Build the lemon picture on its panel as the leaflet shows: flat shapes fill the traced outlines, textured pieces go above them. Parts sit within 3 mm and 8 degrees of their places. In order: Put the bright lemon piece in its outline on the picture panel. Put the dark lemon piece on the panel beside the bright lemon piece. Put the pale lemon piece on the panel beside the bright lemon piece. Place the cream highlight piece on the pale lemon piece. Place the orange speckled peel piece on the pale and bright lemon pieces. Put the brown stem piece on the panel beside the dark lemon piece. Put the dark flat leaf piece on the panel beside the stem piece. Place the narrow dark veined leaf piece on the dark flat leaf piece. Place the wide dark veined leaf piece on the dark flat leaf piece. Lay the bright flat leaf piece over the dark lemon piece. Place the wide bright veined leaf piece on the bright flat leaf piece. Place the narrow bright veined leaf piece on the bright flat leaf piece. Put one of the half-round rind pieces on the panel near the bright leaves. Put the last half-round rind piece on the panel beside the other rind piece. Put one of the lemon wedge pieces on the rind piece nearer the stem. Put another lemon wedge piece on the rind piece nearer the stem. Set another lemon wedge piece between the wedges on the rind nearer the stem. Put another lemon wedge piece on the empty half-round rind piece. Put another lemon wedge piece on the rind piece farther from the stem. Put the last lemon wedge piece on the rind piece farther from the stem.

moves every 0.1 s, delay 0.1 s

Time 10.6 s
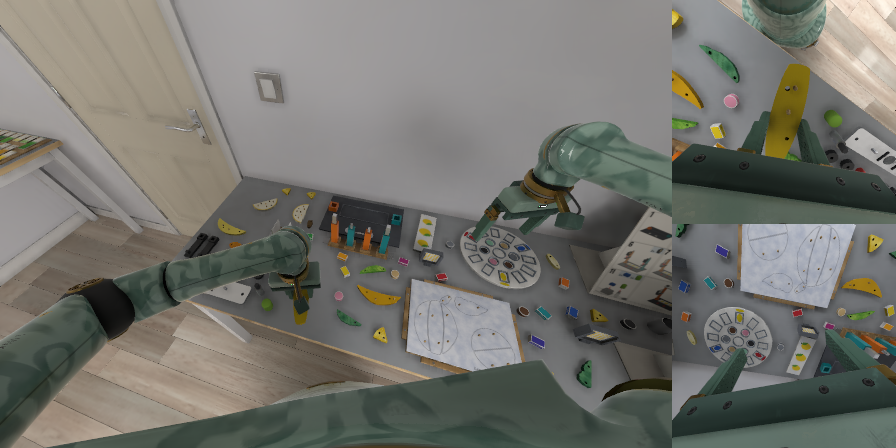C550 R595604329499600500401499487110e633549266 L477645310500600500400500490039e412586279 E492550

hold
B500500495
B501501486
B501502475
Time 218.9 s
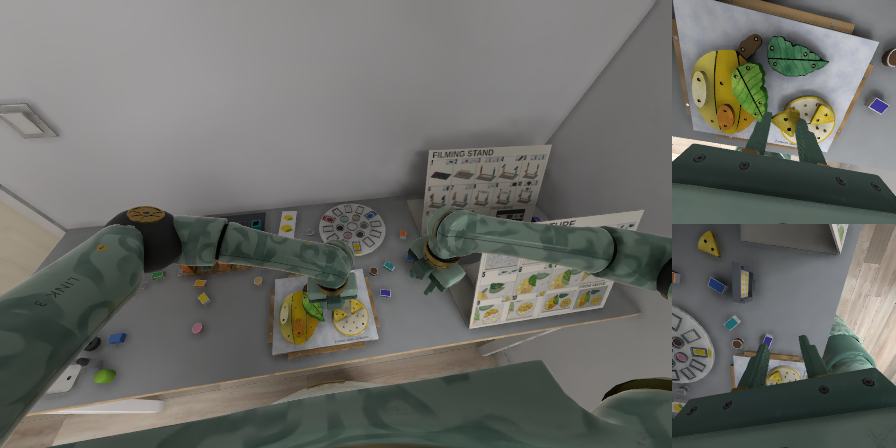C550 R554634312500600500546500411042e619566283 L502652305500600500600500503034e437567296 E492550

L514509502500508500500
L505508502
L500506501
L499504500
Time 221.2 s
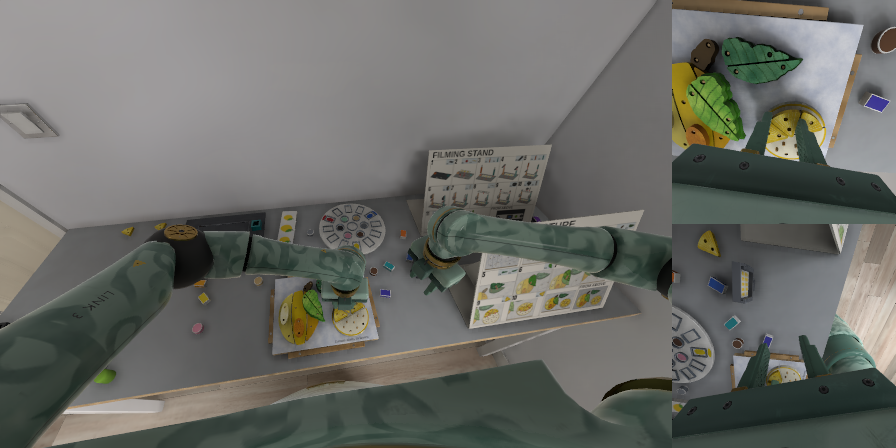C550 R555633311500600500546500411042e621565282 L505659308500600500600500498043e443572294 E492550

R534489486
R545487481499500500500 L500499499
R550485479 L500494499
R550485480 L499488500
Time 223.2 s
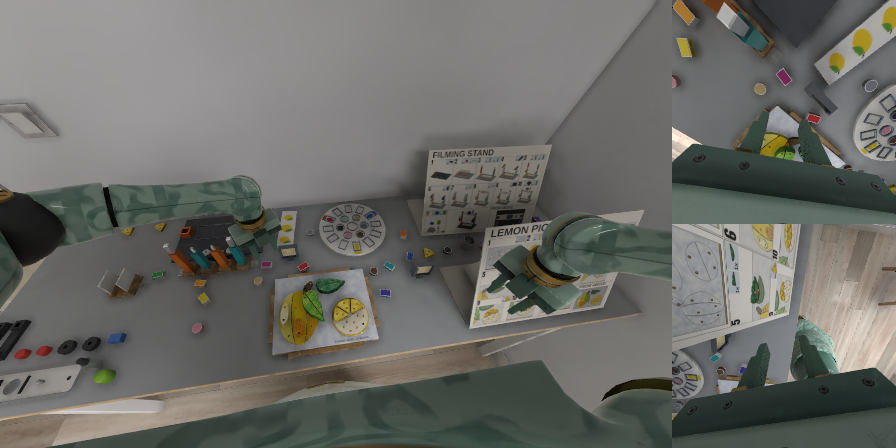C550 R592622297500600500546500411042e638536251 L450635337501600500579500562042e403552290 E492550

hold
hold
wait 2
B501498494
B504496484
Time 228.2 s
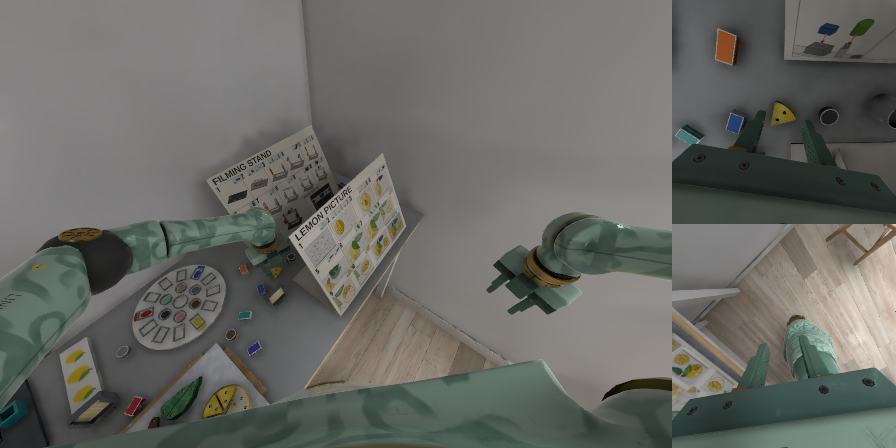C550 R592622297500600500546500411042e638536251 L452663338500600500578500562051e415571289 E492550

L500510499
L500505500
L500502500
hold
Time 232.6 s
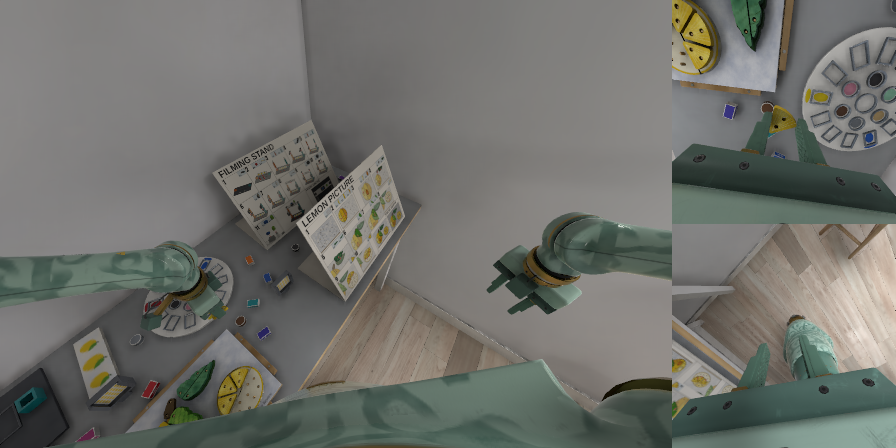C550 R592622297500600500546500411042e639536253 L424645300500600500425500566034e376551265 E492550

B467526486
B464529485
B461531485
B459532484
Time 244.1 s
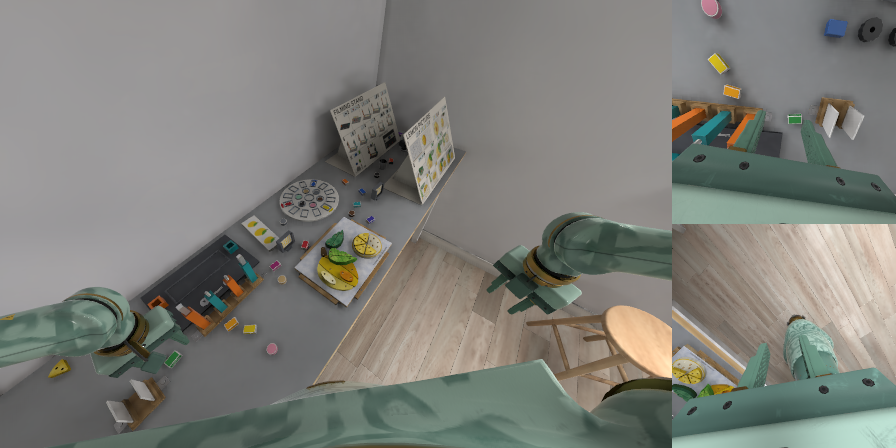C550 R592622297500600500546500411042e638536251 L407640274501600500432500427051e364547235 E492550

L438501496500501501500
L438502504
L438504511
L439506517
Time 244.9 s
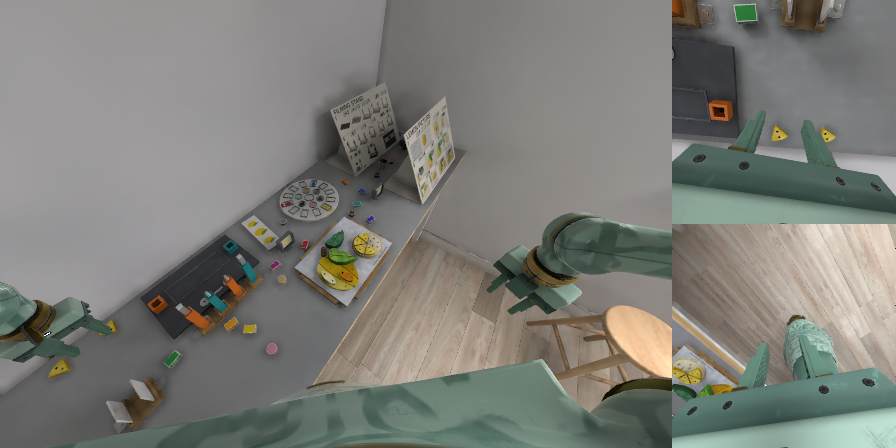C550 R592622297500600500546500411042e638536251 L354646284501600500432500427051e363546229 E492550

L473516518
L484512511
L493509505
L498507502
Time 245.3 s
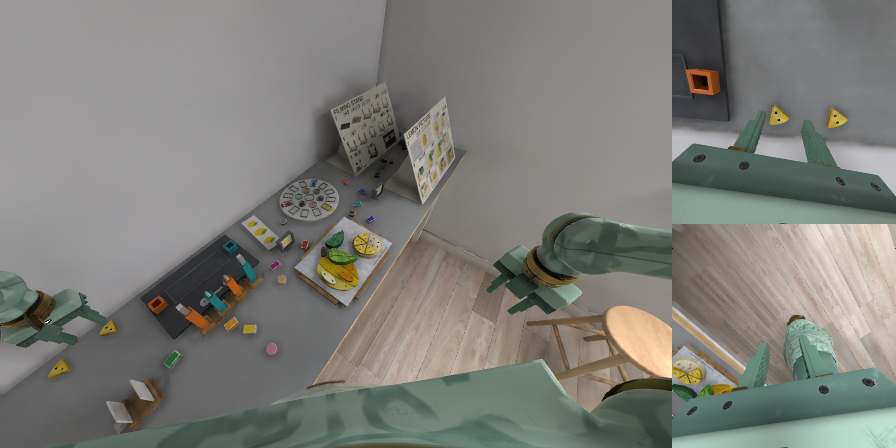C550 R592622297500600500546500411042e638536251 L346652289500600500432500427051e365550238 E492550

L501505501
L501503500
hold
hold
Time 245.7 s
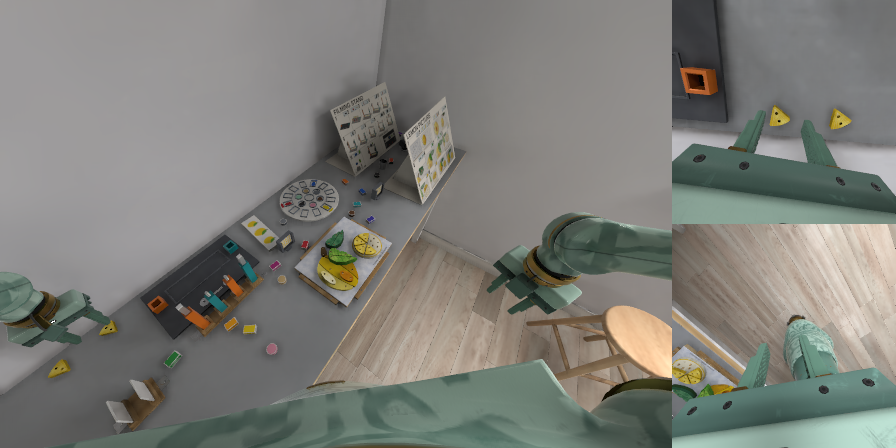C550 R592622297500600500546500411042e638536251 L346653289500600500431500427051e365551239 E492550

hold
L500500500
L500501500
L499504502
L497507504
L496510506
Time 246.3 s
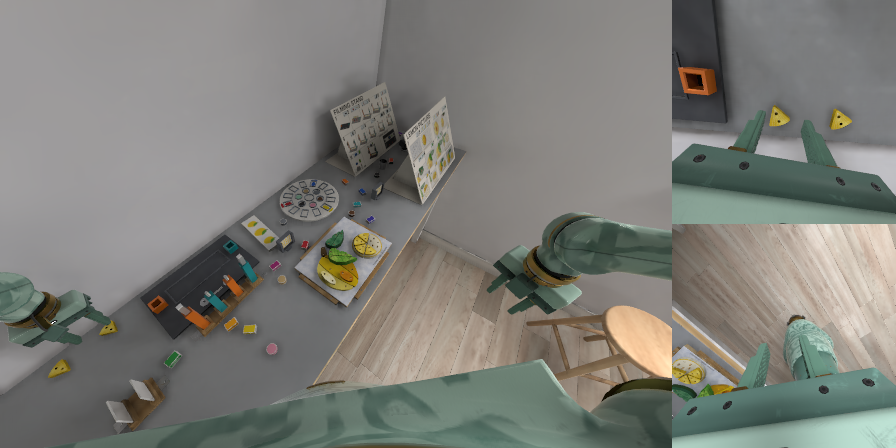C550 R592622297500600500546500411042e638536251 L345654290500600500431500427051e366552241 E492550

L495512506e505509516
L496513505
L497513504500501500500
L497513503
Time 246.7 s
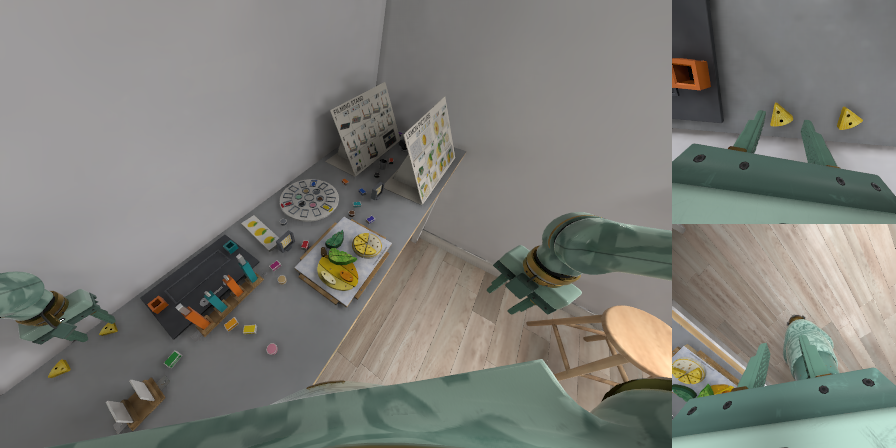C550 R592622297500600500546500411042e638536251 L343659292500600500431500427051e367555245 E492550

L498511503
L499510501
L499508500
L499506501
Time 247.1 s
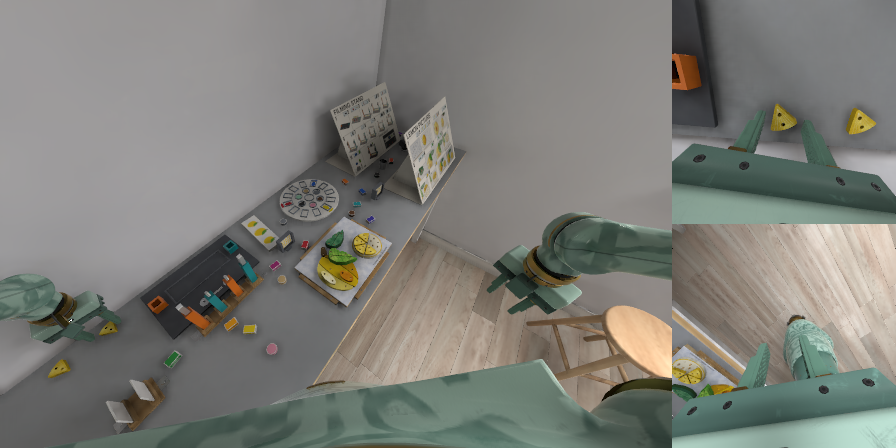C550 R592622297500600500546500411042e638536251 L343664293500600500431500428051e370559249 E492550

L500504500
hold
hold
hold
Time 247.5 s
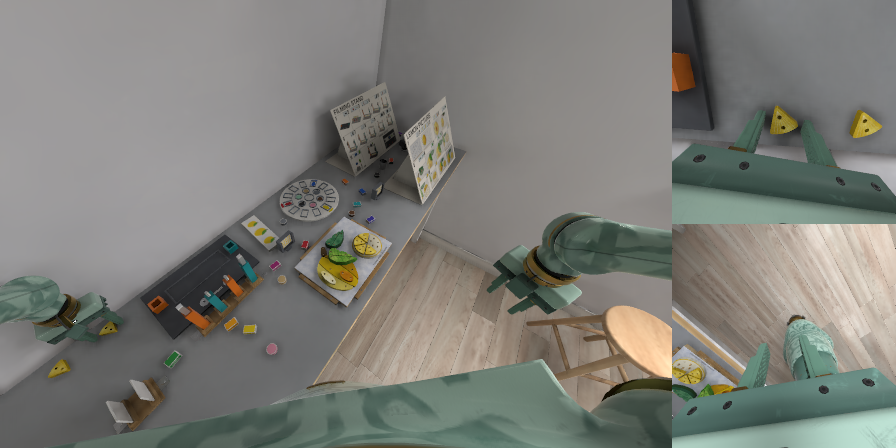C550 R592622297500600500546500411042e638536251 L342666293500600500431500428051e371561249 E492550

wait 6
L500500499500500500470
hold
hold
L500499500
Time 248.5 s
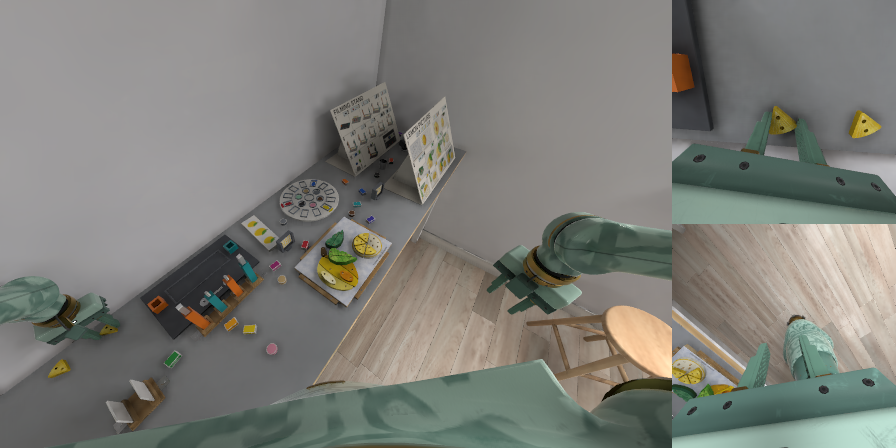C550 R592622297500600500546500411042e638536251 L342666293500600500431500428033e370561249 E492550

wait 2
L500497500
L500491500
L502484500
L506479502500501500500
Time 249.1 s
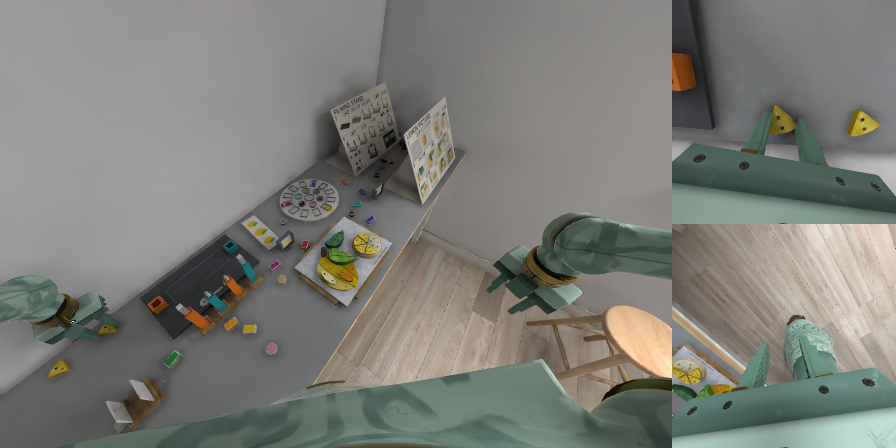C550 R592622297500600500546500411042e638536251 L342664293500600500431500428034e369558248 E492550

L513469505500506500500
L522456508500513499500
L530449508499519499500
L536448508499523499500
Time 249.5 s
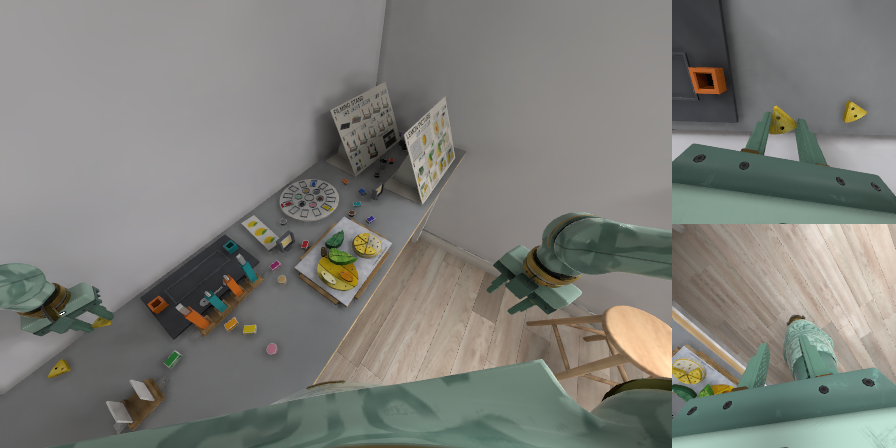C550 R592622297500600500546500411042e638536251 L348651295500600501424500434034e366550242 E492550

L541452508499526500500e495481485
L545457507499529499500e497484489
L550463506499532499500
L554469505499534499500
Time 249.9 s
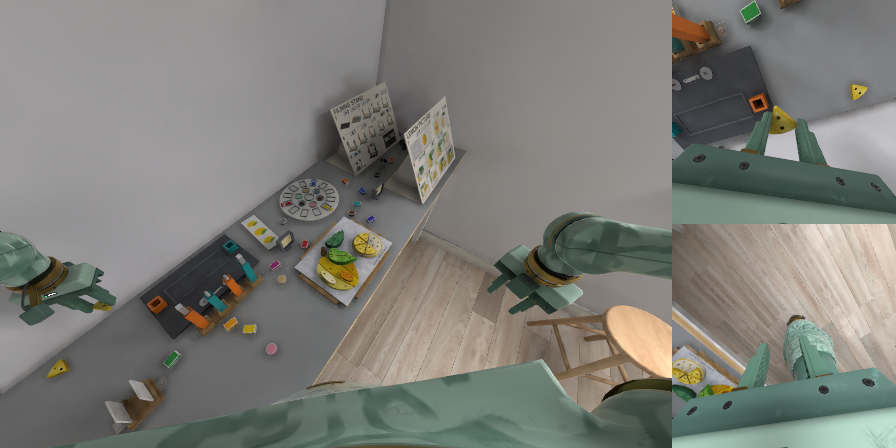C550 R592622297500600500546500411042e638536251 L367628298500600501404500472034e363541234 E492550

L558475504499535499500
L560480504499536499500
L562485505499537499500
L563489506499538499500
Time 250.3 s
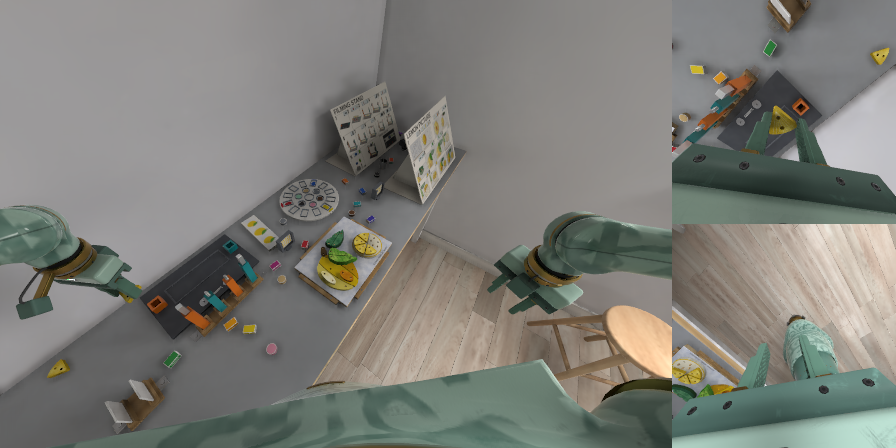C550 R592622297500600500546500411042e638536251 L388619300500600500401500516034e364540238 E492550

L562492508500538499500
L562494511500537499500
L561496515500536499500e523497550
L560498519500533499500e530498553
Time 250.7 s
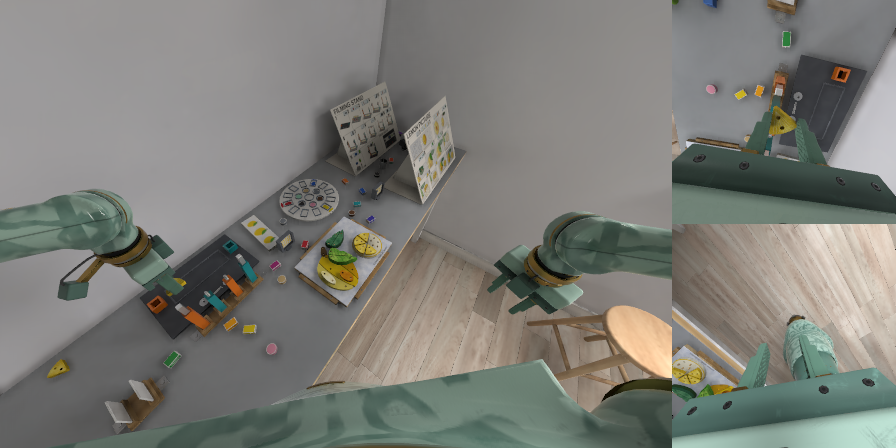C550 R592622297500600500546500411042e638536251 L418615305500600500429500571034e371538259 E492550

L558501524500524499500e534498552
L556505528500513500500e539503550
L552511533e543508546
L548518536
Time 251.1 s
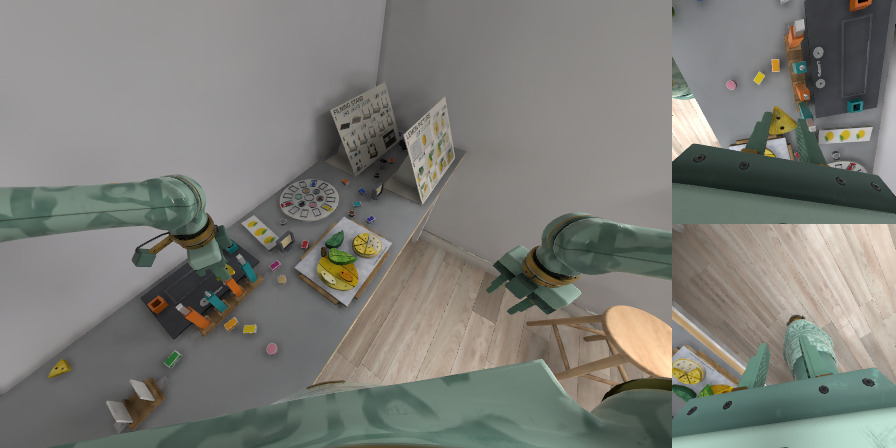C550 R591622297500600500546500411042e638536251 L439617314499600499453500588034e383539276 E492550

L541528536
L534537534
L527543529
L520543524
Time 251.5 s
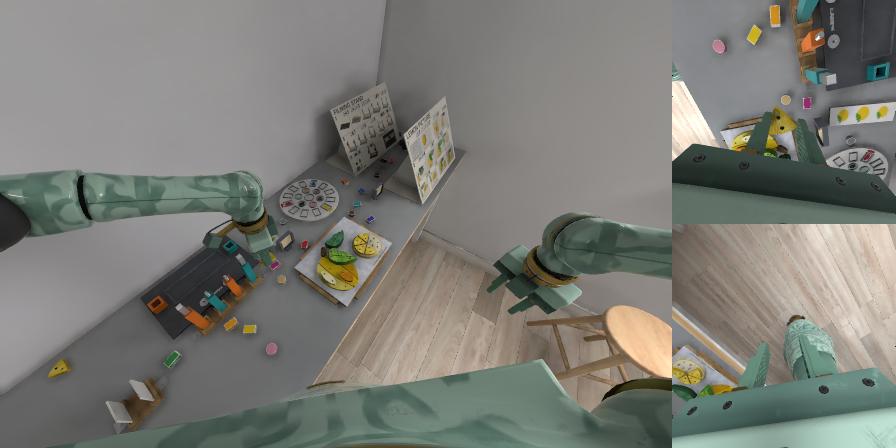C550 R592622297500600500546500411042e638536251 L457628329499600498454501589034e402547291 E492550

L513536518
L508526511
L503515506
L500507502
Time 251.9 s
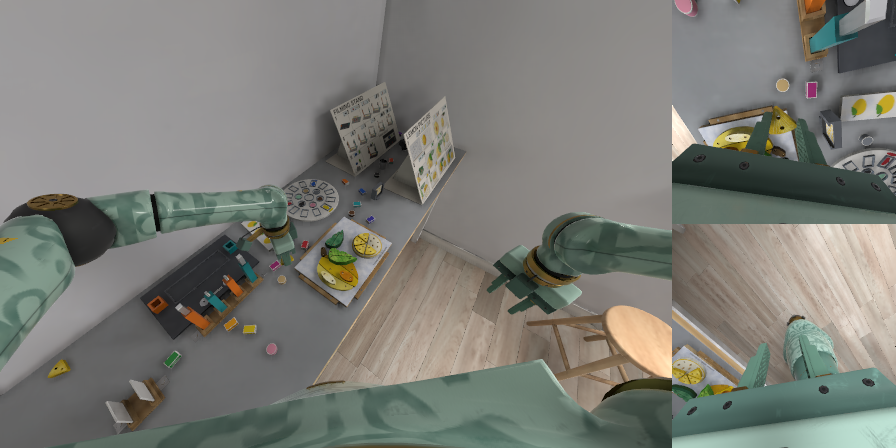C550 R592622297500600500546500411042e638536251 L464644337499600499453501589034e415559294 E492550

L499502500501500499500
L499500500
hold
B501498498
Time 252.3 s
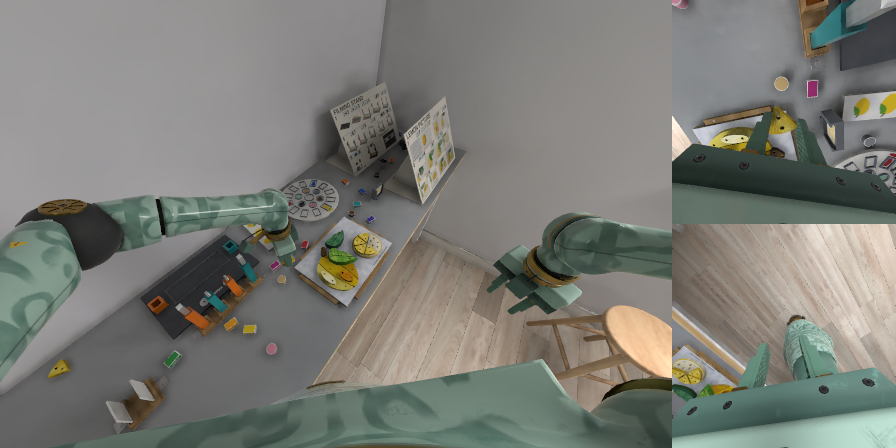C550 R592622297500600500546500411042e638536251 L463645337500600500453500588034e415560294 E492550

B505491491
B511482482
B517473473
B521465465
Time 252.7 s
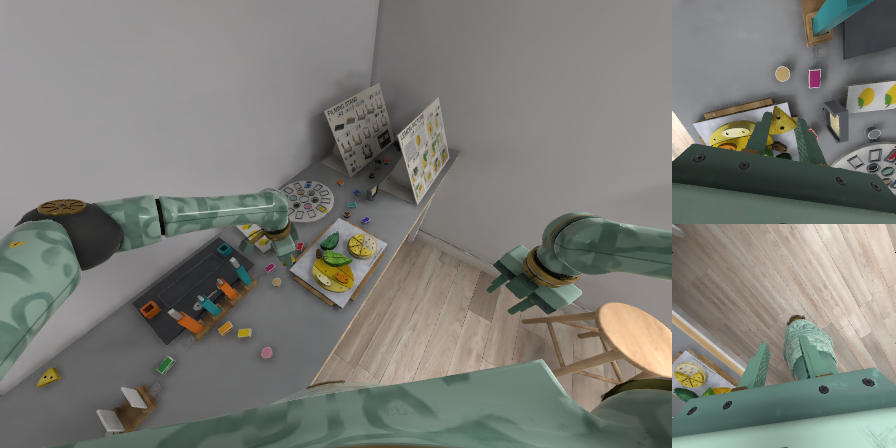C550 R592622297501600500546500411042e639536252 L464645338501600500453500588034e416560295 E492550

B523459460
B525457457
B525457457
B523459460
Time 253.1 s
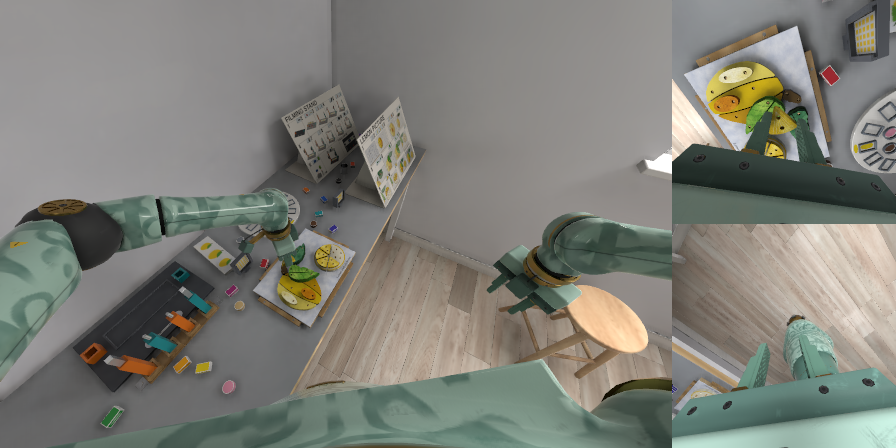C550 R592622297500600500546500411042e638536251 L463645337500600500453500588034e415560294 E492550

B520464465
B517471472
B512480481
B506491491
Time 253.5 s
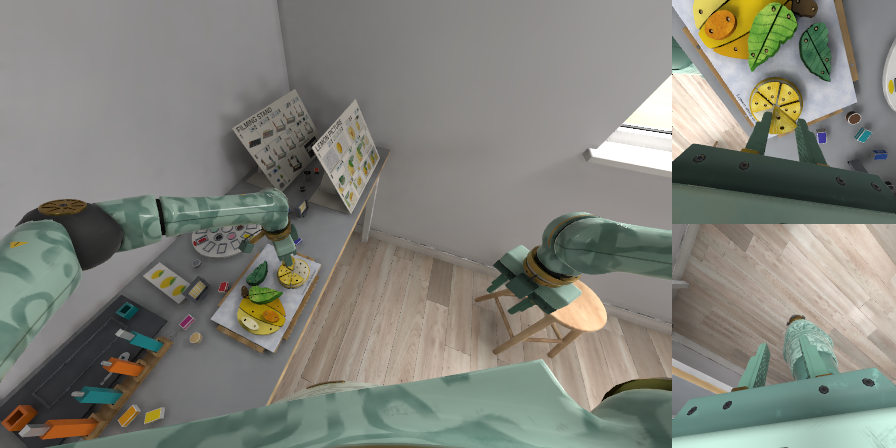C550 R591622297500600500546500411042e637536251 L463645337500600500453500588034e414560293 E492550

hold
hold
hold
hold
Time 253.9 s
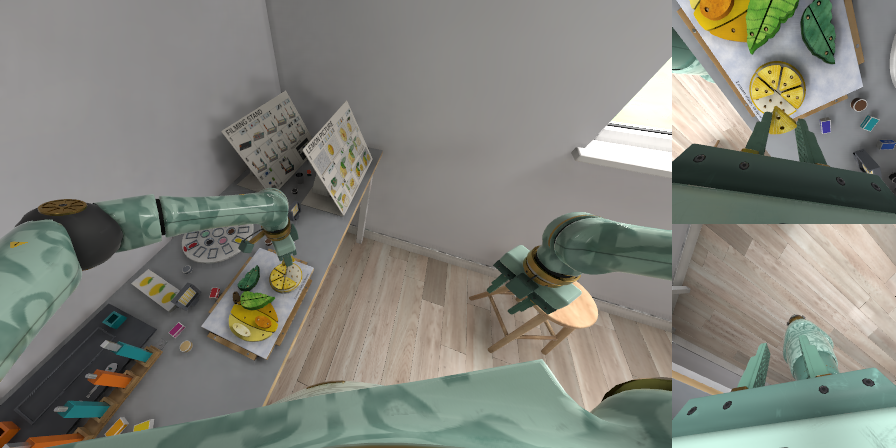C550 R592622297500600500546500411042e638536251 L464645337500600500453500588034e415560294 E492550

hold
hold
hold
hold
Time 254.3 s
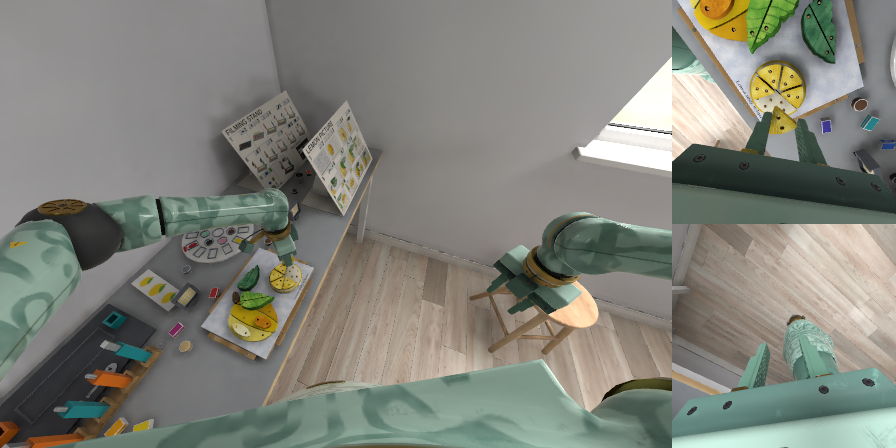C550 R592622297500600500546500411042e638536251 L463645337500600500453500588034e415560294 E492550

hold
L500510502
L500521504500499500500
L501523502
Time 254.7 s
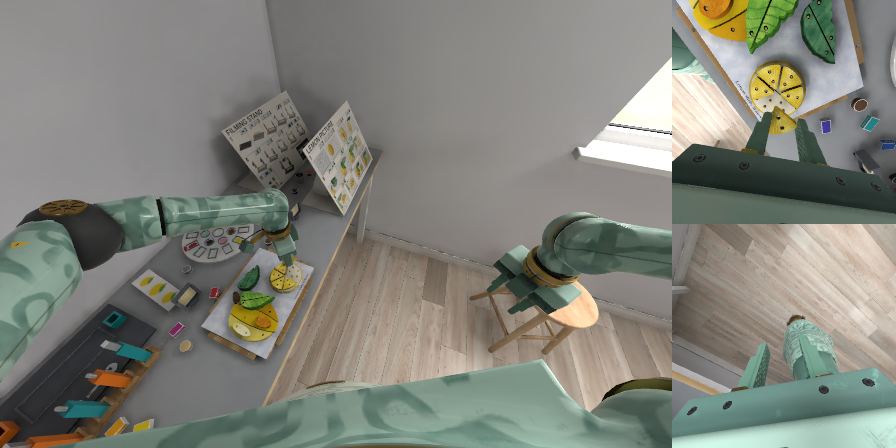C550 R592622297500600500546500411042e638536251 L463648338500600500453500588034e417563294 E492550

L501517500
L501512499
L500508500
L500505500
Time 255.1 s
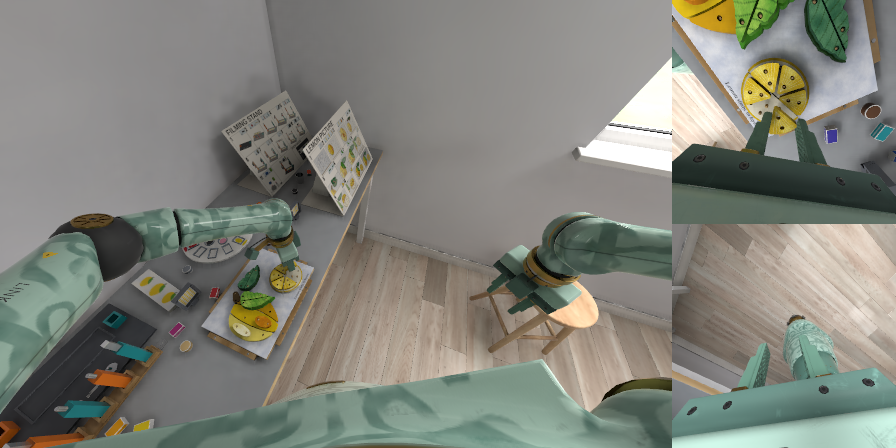C550 R592622297500600500546500411042e638536251 L464654338500600500452500588034e419566293 E492550

L500502500
L500501500
hold
hold
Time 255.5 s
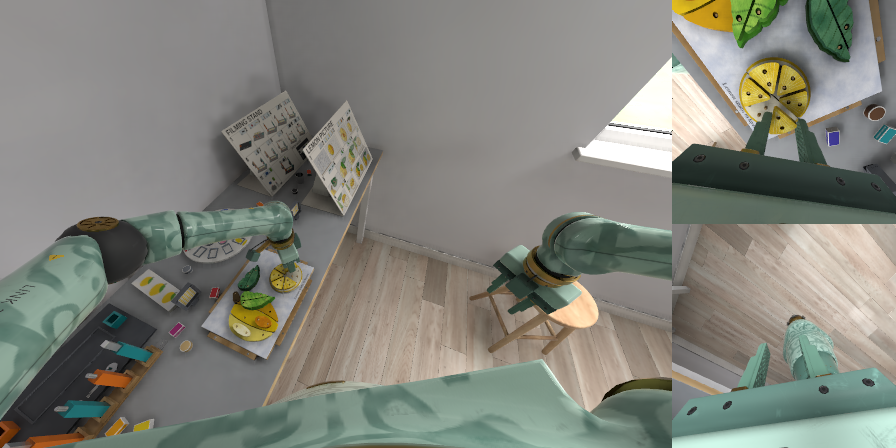C550 R592622297500600500546500411042e638536251 L464656338500600500453500588034e419567293 E492550

hold
hold
hold
L500499500
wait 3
L500501499
L500503499500501500500
L499504499
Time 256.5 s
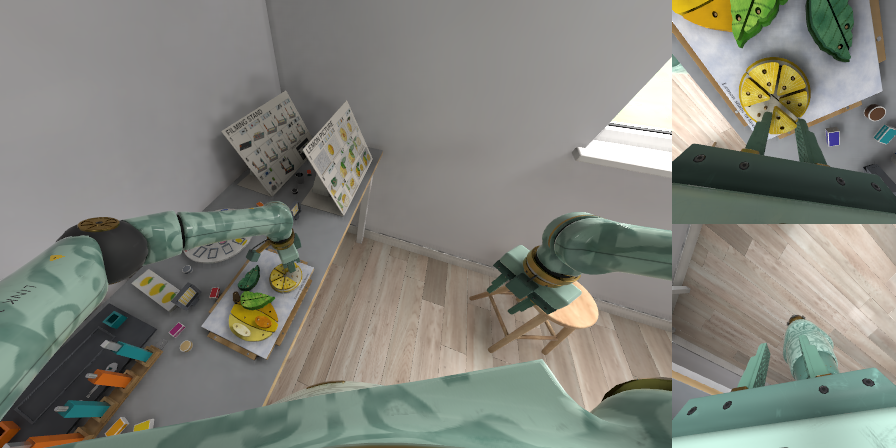C550 R592622297500600500546500411042e638536251 L464656338500600500453500588034e420567293 E492550

L500503500500501500500
L500503500
L501503500
L501502500
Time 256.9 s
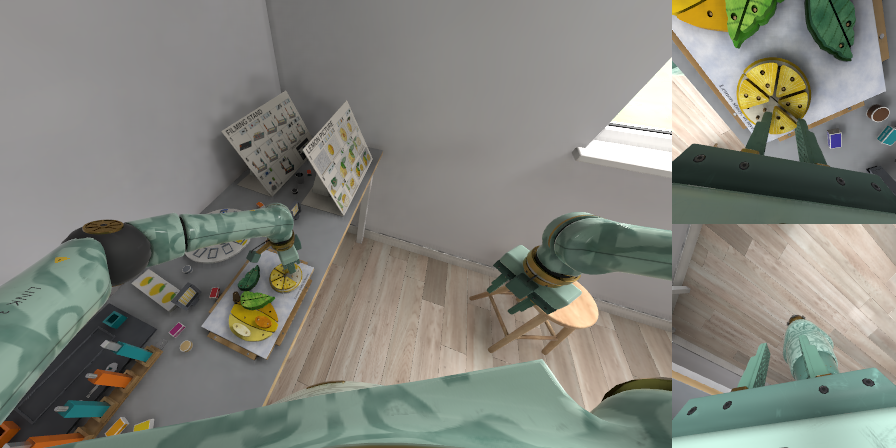C550 R592622297500600500546500411042e638536251 L464658338500600500454500589034e420569292 E492550

hold
L500500500
L500501500
hold
hold
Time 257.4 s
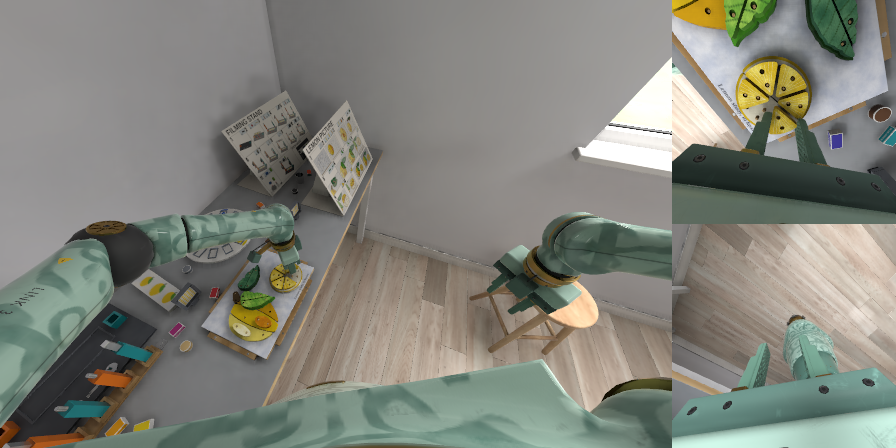C550 R592622297500600500546500411042e638536251 L464658339500600500454500589034e421569292 E492550

L500499500
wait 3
L500500500500500500510
L500499500500500500508
L500499499
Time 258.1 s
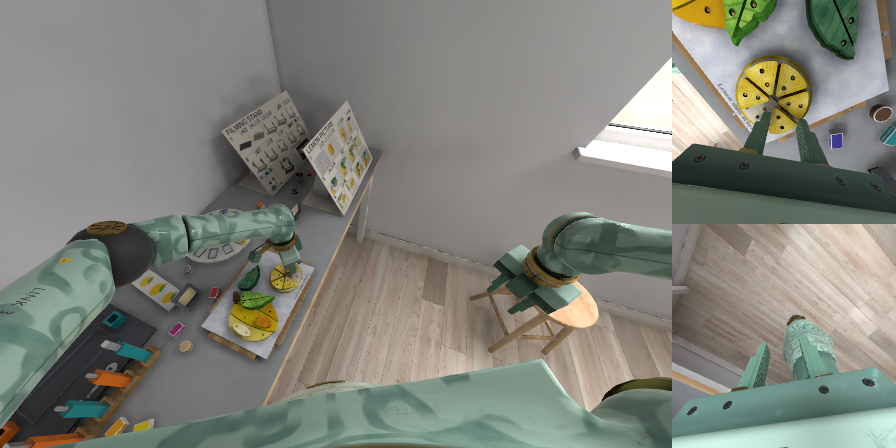C550 R592622297500600500546500411042e638536251 L464659339500600500454500589044e421569292 E492550

hold
hold
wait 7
L500494500
L498488499
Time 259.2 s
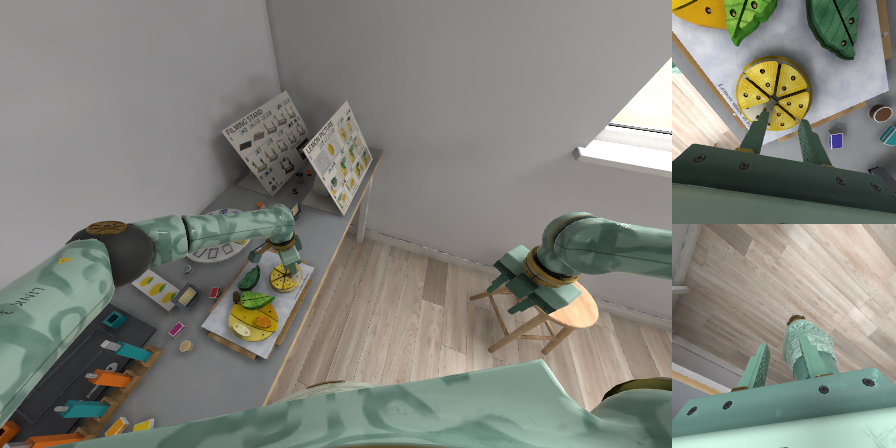C550 R592622297500600500546500411042e638536251 L464658338500600500454500589042e421569292 E492550

L492485494
L483484488500498500500
L469479480500488500500
L457475473500477500500e450473485
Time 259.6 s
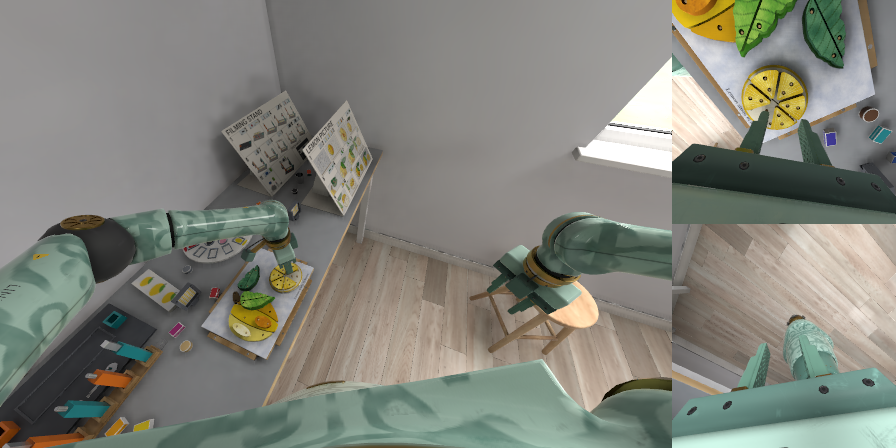C550 R591622297500600500546500411042e638536251 L459652335500600500451500587042e409563291 E492550

L450476470499470500500
L448480470499466500500
L446484472499463500500
L444488473499462500500
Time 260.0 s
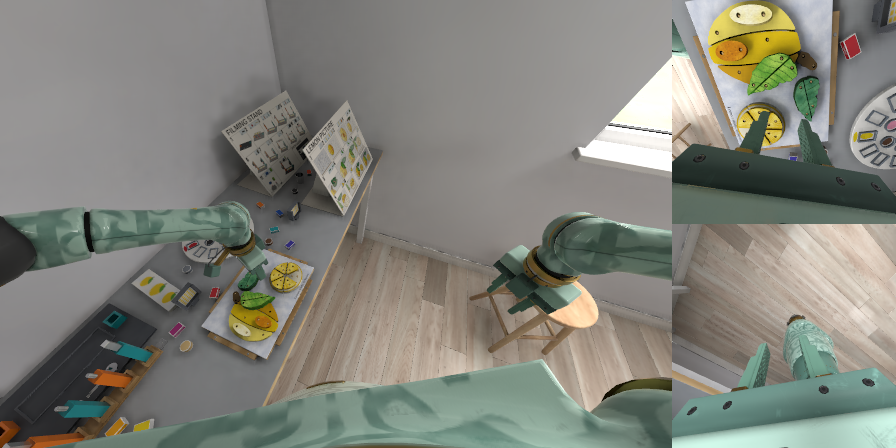C550 R592622297500600500546500411042e638536251 L439642323500600501418500557042e388553279 E492550

L443491474499462500500
L441494476499461501500
L441497477499461501500
L441500477499461500500
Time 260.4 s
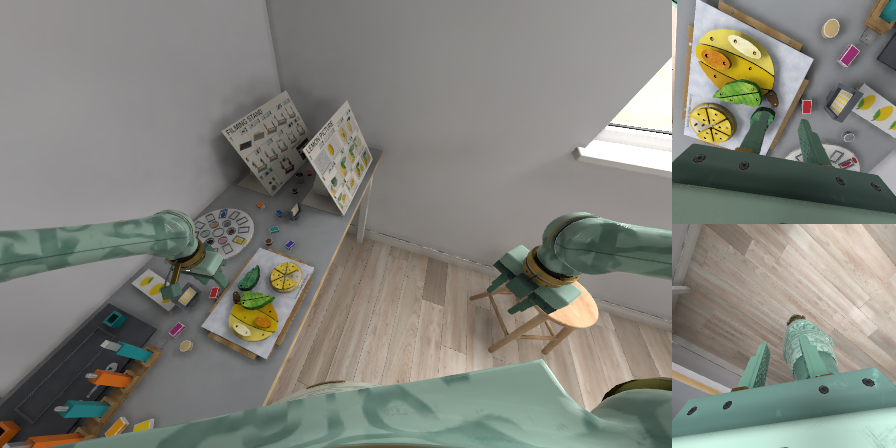C550 R592622297500600500546500411042e638536251 L417639314500600501401500511042e376549266 E492550

L441502478499461500500
L441504478500462500500
L441507478500462501500
L443509479500463501500
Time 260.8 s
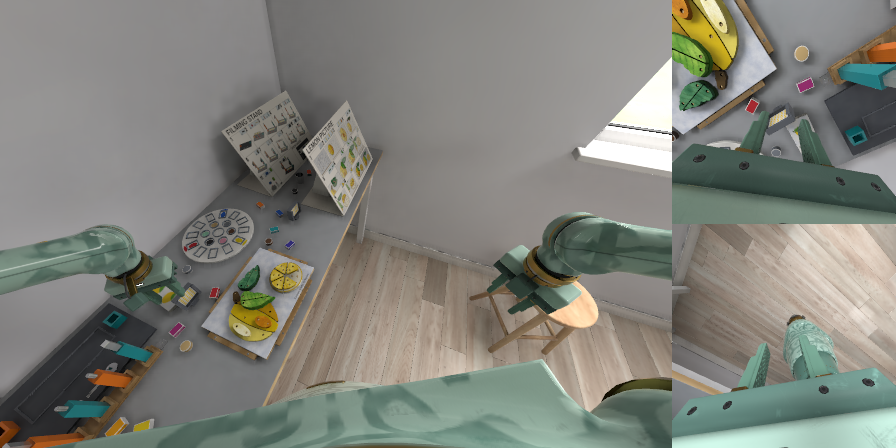C550 R592622297500600500546500411042e638536251 L389640303500600500414501449042e366547245 E492550

L449511480500471501500
L457512482500480500500e496498484
L469509487500490500500
L480505492
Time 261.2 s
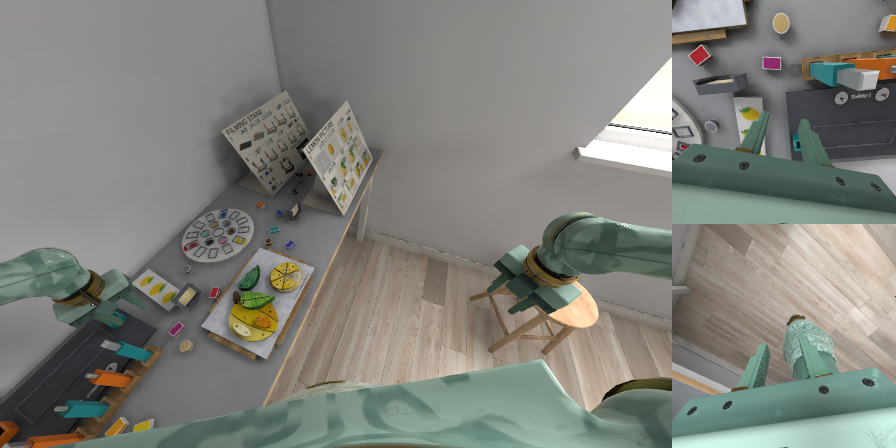C550 R592622297500600500546500411042e638536251 L369644295500600500439500421042e364546237 E492550

L490503496
hold
hold
hold
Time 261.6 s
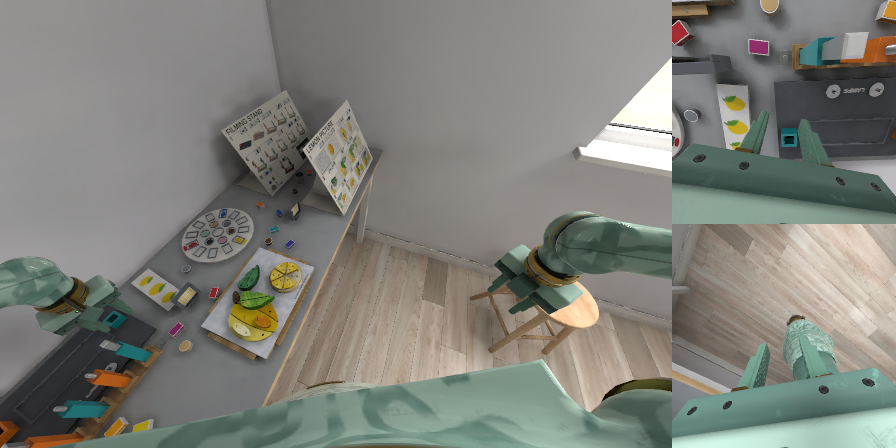C550 R592622297500600500546500411042e638536251 L365645294500600500440500420042e364546237 E492550

hold
hold
B498502502
B494507506
B490512510
